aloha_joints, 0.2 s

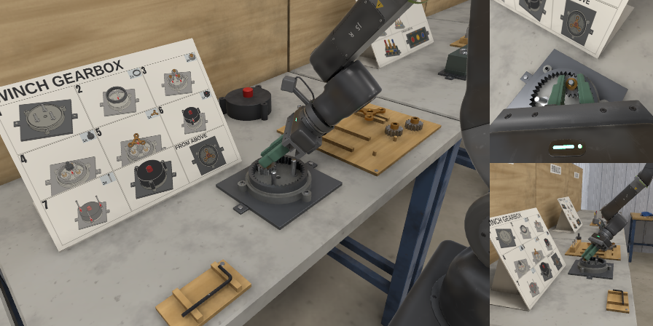R joints 17 29 107 77 34 68, 510 -26 50, 62 38 -69, 52 -85 0, 19. Torso joints 470. Camera 85 465 464, 59 -59 -55, -73 -68 -6
[0.296, 0.504, 1.876, 1.340, 0.593, 1.188, 0.18, 0.470]

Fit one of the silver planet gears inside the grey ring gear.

[0.297, 0.507, 1.874, 1.338, 0.594, 1.190, 0.27, 0.470]
